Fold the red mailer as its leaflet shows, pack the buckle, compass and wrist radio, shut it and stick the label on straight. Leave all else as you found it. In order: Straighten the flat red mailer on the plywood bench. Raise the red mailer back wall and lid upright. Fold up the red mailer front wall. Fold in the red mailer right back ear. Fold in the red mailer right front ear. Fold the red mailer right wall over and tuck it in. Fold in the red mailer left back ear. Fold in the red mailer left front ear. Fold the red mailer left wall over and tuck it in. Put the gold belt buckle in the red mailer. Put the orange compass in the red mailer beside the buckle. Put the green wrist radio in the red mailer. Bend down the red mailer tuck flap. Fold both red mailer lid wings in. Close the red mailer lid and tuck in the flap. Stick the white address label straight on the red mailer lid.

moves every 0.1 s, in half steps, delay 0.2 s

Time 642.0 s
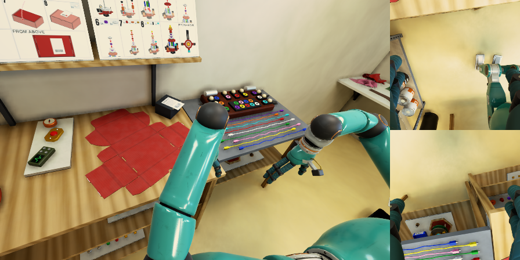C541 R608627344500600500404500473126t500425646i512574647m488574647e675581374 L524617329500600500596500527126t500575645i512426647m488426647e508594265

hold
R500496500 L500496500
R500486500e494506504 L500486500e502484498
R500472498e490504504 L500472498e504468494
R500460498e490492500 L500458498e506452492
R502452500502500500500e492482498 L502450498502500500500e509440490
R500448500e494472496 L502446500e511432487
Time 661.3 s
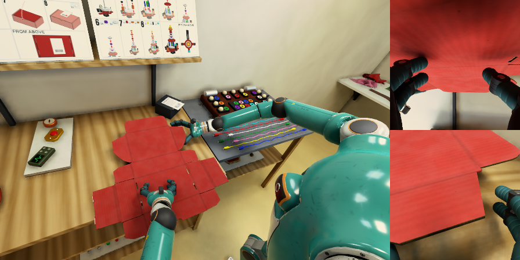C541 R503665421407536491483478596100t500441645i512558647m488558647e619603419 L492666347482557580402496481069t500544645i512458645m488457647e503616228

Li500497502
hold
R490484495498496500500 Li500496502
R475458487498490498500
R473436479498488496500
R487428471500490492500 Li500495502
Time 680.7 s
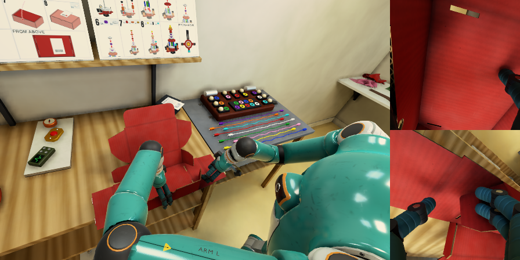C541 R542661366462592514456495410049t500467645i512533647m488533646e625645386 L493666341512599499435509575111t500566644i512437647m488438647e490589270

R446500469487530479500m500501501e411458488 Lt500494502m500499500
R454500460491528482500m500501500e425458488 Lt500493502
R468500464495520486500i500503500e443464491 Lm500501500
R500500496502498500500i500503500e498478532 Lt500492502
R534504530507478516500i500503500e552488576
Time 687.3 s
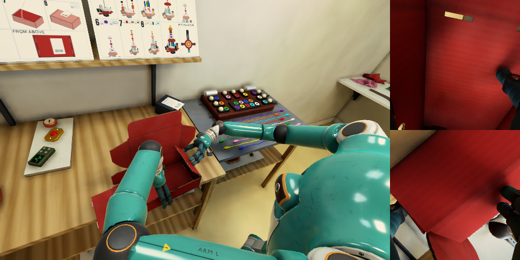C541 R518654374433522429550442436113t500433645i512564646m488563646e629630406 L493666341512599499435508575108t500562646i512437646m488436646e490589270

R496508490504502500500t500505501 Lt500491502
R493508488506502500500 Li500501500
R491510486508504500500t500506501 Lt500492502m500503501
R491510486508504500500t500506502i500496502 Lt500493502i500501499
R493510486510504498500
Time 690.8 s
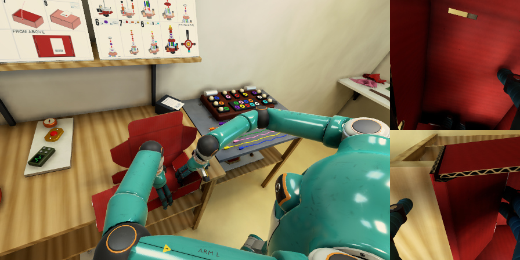C541 R527665363490598518411500454109t500436645i512563647m488563646e590605400 L494666340512599499434509575110t500564645i512437646m488437647e490588270

hold
Ri500499501
Lm500501500
R498504502
R498506504
Ri500497501
Lt500503501
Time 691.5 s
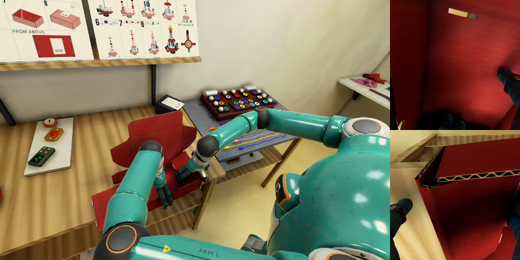C541 R527666363490598518412499453110t500436645i512564646m488563646e591606400 L494666340512599499435509575110t500564645i512437646m488437647e490588270

hold
Ri500497501
Ri500496501
R498502506500498500500
R502502510500494500500
R507502514500492498500 Lt500503499
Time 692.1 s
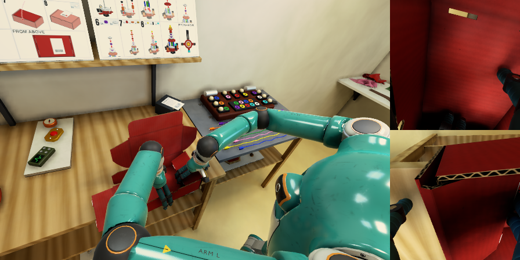C541 R527666363490598518412499453110t500436645i512564647m488563646e591606400 L494666340512599499434508575110t500564646i512437646m488437647e490588270

Ri500495501
hold
Ri500493501
Ri500492501
Rt500511502i500500501m500501501
Rt500523503m500501500
Rt500523503
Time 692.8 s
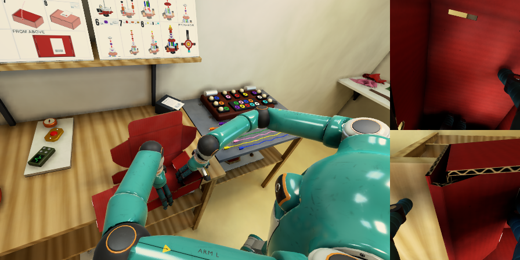C541 R527666364490598518413500450111t500436645i512565646m488563646e592606401 L494666340512599499435509575111t500565645i512437646m488437646e490588270

Rt500523501i500488502m500488502
Rt500522499i500485503m500487502 Lt500502500
Rt500522498
Rt500522496
R502502504t500520495m500493501 Lm500501500
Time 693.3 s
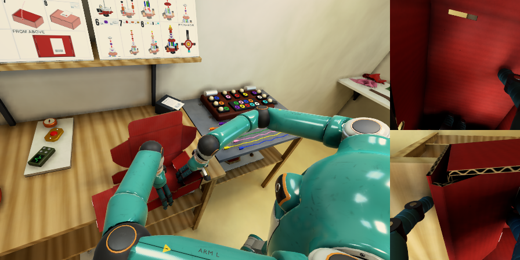C541 R527666364490598518413500450078t500467648i512564646m488561647e592606401 L494666340512599499435509575111t500565645i512437646m488437646e490588270

Rt500515497
Rt500511498 Lt500501501m500501501
Lm500501501
Rt500511496
Rt500515494
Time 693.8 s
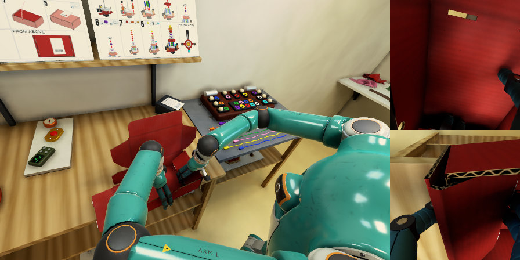C541 R528666365490598518413501450053t500489646i512561647m488558647e592606401 L494666340512599499435509575111t500565645i512437646m488437646e490588270

Rt500518491
Rt500521489
Rt500521488 Lm500502500
Rt500506497i500499500m500499500
R494494498t500508496i500490501m500490501
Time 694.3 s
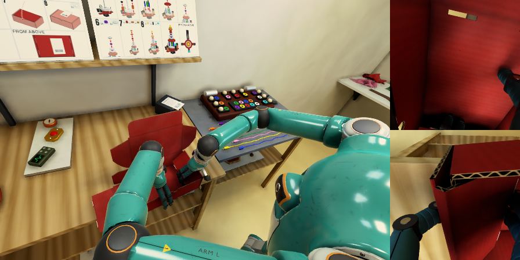C541 R528666365491598519413502450050t500493645i512561647m488559647e592606401 L494666340512599499435509575111t500565646i512437646m488437647e490588270

Rt500516491i500481502m500481501
R496494500t500522488i500478502m500477501
R498492500t500523487 Lt500501500
R498490500t500523487i500484501m500483501
R498490500 Lt500501500m500500501
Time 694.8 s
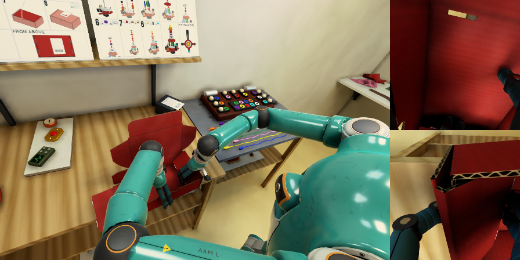C541 R528666365491598519413502450046t500493645i512557647m488555647e592606401 L494666340512599499435509575110t500565646i512437646m488438647e490588270

R498492500496500506500
hold
Rt500520489i500488500m500484499 Lt500499500m500501500
Rt500518492i500490499m500488498 Lt500496501
Ri500490498m500489498 Lt500495501
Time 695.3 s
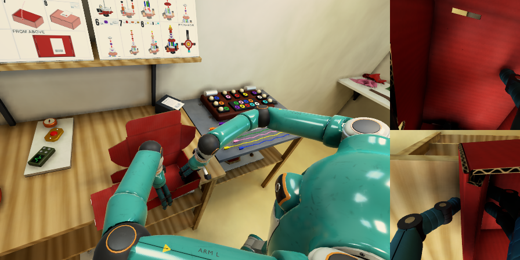C541 R529665365491598519413501450025t500502641i512545648m488544648e592605401 L493666340512599499434509575114t500568645i512437646m488437647e490588270

Rt500515492i500490497m500489497 Lt500493502
Ri500491498m500489498
Rt500510493i500492498m500490498 Lt500490503
Lt500489503
Rt500508495i500497499m500495499 L508516494t500488503i500504500
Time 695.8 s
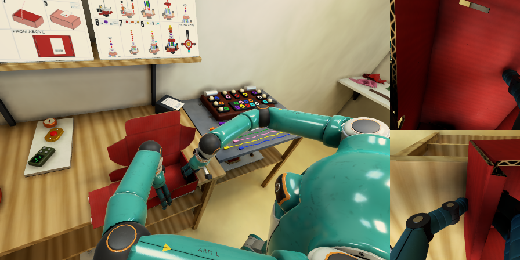C541 R529665365490598518413500450005t500509640i512533646m488531646e593605402 L493667340511599499434509574116t500570644i512437646m488437647e490589270

R496502498t500505497i500501500m500499500 L509498490t500482502i500512500
R496504498t500503498i500503500m500501500 L513470485t500483502i500513500
R498506500t500502498i500504500m500502500 L509430486i500513500
R502508502t500500499m500501500 L504400492498498496500t500495500i500513500
Rt500499500i500500501m500501500 L504402504498484498500t500497500i500513500
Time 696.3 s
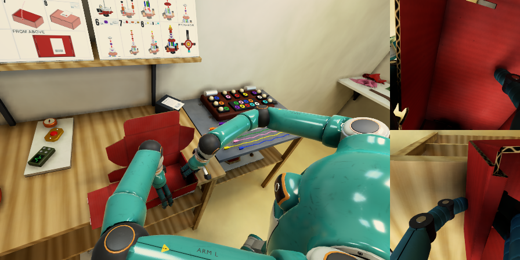C541 R528665365489598518413499450006t500508641i512533645m488531646e592606402 L494664339513599496435512575098t500556646i512446646m488437647e489587269

Rt500498501i500500501m500501500 L507420516500468498500t500496500i500512500e498458502
Rt500497502m500502500 L507454528502452498500t500494500i500505500e500474510
R502504500 L508482536502442498500t500493500i500505500e501492514
Re498496502 L510498540502438496500t500493500i500504500e503504518
Ri500501500m500499500 L508502540502438494500t500493500e503506518
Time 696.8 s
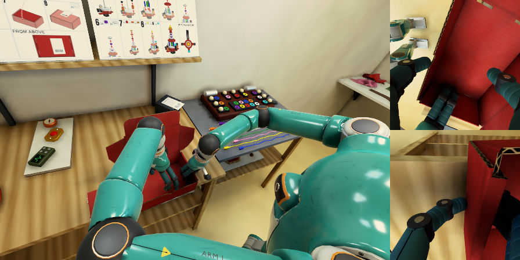C541 R528666365489598518413499450012t500506642i512536646m488535646e593606402 L496642341515599500420513559082t500549646i512463646m488437647e488576268

L508500542502438494500t500494500
Ri500502500 L508504540502438494500t500495500
L508502540502438492500t500496500i500501500
Ri500499500 L510504540502438490500t500496500
L520508545501440488500t500496500e505506522
